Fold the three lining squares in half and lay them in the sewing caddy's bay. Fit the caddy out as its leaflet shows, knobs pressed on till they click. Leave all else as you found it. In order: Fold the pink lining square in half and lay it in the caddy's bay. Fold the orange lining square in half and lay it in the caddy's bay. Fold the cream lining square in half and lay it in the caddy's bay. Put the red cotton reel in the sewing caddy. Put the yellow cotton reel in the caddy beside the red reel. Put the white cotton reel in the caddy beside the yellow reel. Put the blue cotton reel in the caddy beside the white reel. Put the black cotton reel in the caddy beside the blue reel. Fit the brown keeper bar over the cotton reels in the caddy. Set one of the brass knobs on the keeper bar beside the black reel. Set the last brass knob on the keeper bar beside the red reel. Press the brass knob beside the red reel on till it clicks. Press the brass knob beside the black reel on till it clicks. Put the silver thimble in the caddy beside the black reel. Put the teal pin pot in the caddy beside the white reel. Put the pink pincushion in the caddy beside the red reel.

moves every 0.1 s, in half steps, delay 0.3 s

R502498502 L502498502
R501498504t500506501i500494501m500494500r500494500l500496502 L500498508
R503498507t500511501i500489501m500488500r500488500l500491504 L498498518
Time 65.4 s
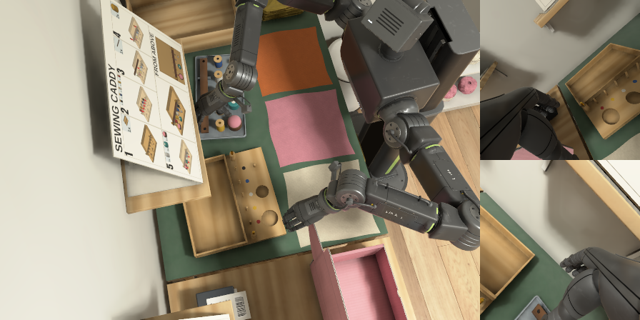C569 R467815403500600500403500474081t513490603i518589604m503590605r489590602l476588586e506762484 L529807327500600500596500526081t513510603i518411604m503410605r489410602l476412586e623776312

R504500513t500511501i500487501m500488500r500488500 L493496535
R504500519t500512500i500489500m500488500r500489500 L487496553
R505500526t500502500i500500499m500499500r500495500l501495502 L482494568
R506500530t501519499i500492500m500495500r500494500l501493502 L477496581
R506500532t500503500i500498500m500497500r500498500 L474498589
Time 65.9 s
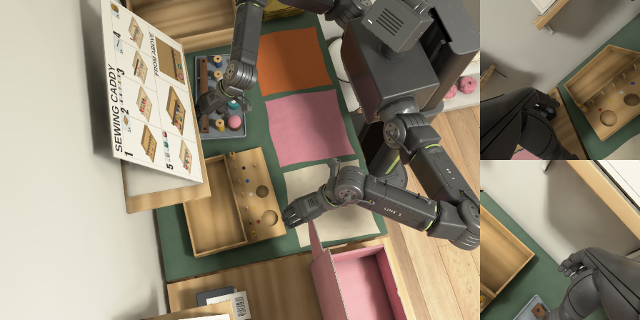C569 R467815404500600500403500474061t513502605i518575606m503577605r490577602l476579590e506762485 L528806332500600500596500526081t513510603i518411604m503410605r489410602l476412586e621772313

R506500532t500503500i500495500m500495500r500496500l500496501 L472500590m500501500r500501500
R506500532t500510499i500493500m500496500r500498500 L466500587t500494501i500506501m500506500r500506500l500504502
R505498534t500499500i500499500m500498500 L463502582t500489501i500511501m500512500r500512500l500509504
R505498534 L456506579t500489501i500513501m500512500r500512500
R505500534 L448508575t500488500i500511500m500512500r500512500e415442546
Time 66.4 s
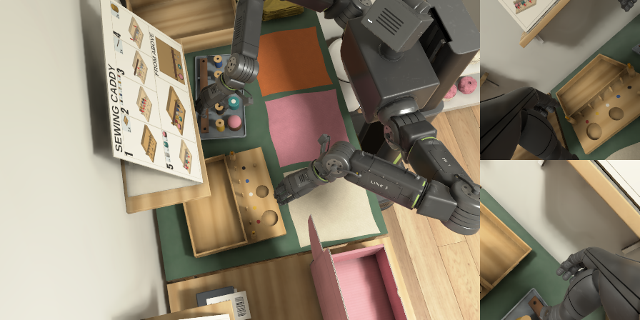C569 R468815410500600500403500474046t513511605i518569605m503571605r490571602l477572592e506762491 L522806348500600499596500526081t513509604i518412605m503412605r490412602l476413586e612755319

R506500532 L440510574t500493501i500503500m500502500r500505500l501505502e405462536
R506500532 L433512568t501472497i500513499m500507499r500505500l501507502e395484524
R506500532t500499500 L428516565t500497500i500503500m500504500r500503500e389502516
R506500532 L423518560t501487498i500508500m500506500r500503500l500504501e387516514
R508500532 L417520559t499510500i500497500m500502500r500502500e385526515
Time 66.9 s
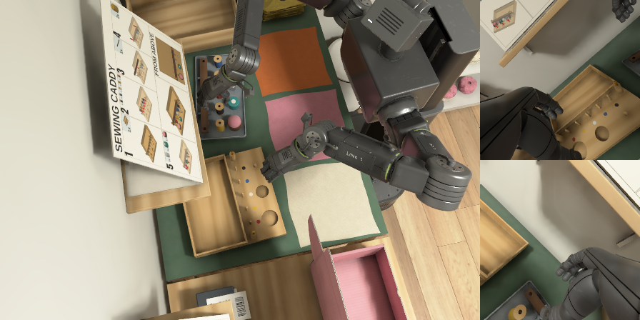C569 R469815417500600500403500474048t513510605i518570605m503570605r490570602l477572592e507762497 L511808364501600499596499526051t513490605i518428606m503426605r490426602l477424591e594744328

R508498532 L412522554i500498500e386536518
R506498530 L413522548e393544515
R505498527 L418522541e402552513
R506500522 L431518531t500501500e419554506
R505500517 L447514520e437554499
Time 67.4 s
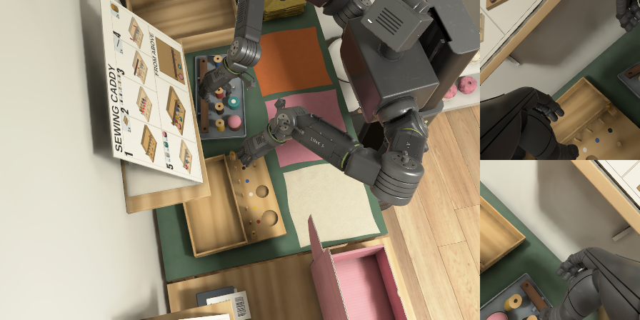C569 R470815423500600500403500474048t513509605i518570605m503570605r490570602l477572592e509762503 L494812376501600500597499526047t512490604i518430605m503431605r490430602l477428592e571749332

R504500511 L465508511e458544496
L483504505
R504498503
hold
hold
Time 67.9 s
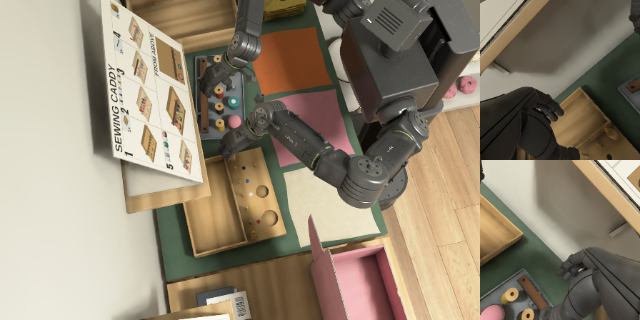C569 R470816426500600500403500474048t513509605i518570605m503570605r490570602l477572592e509763507 L483815380501600500596499526048t512491604i518430605m503431605r490430602l477428592e558758333

hold
hold
hold
R504498501 L504498501
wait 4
L502498500 B497500500
B489501499
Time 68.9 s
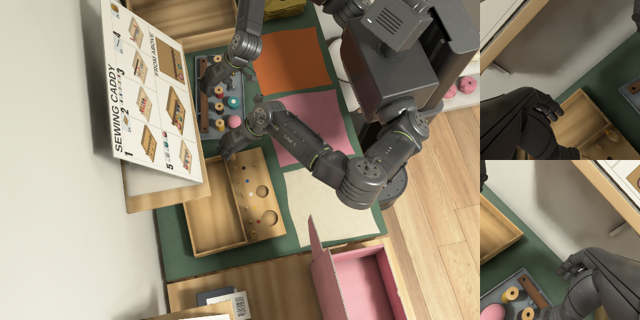C569 R470815426500600500403500474048t513509605i518570605m503570605r490570602l477572592e509763507 L483815380500600500597500526048t512491604i518430605m503431605r490430602l477428592e558758333

B478502497
B467503496
B458504495
B450505494
B443506493
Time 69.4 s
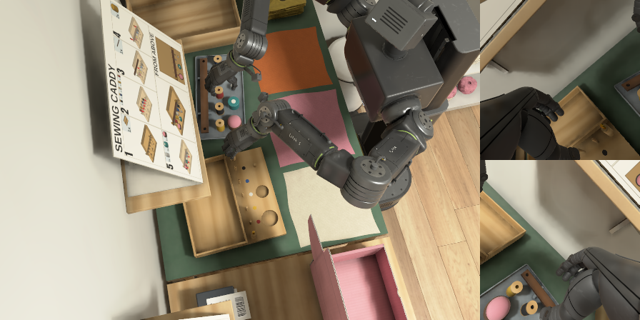C569 R478816429501600500403501475048t513509605i518570605m503570605r490570602l477572592e519762509 L491816383500600500597500525048t512491604i518430605m503431605r490430602l477428592e567758334

B438506493
B436506493
B435506492
B436506492
B438506493
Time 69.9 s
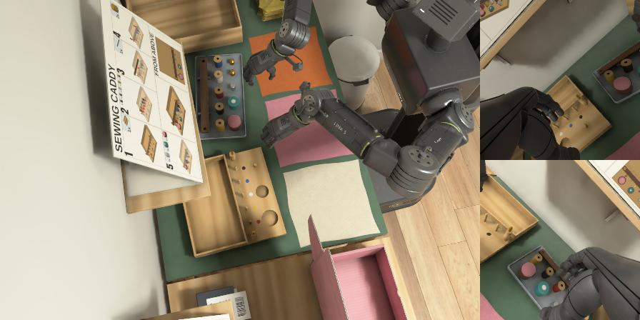C569 R510815437500600500403500477048t513509605i518570605m503570605r490570602l477572592e552762516 L521815391500600500597500523048t512491604i518430605m503431605r490430602l477428592e595758340

B442506493
B449505494
B457504495
B466503496
B476502497
